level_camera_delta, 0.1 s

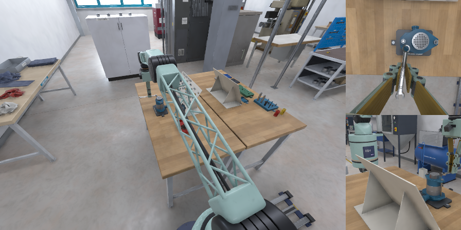R -219 684 1057, 0 100 0, 23 0 -97, 12. Camera 858, 0 66 75, 100 0 0

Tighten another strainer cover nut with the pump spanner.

R497506502500491501488
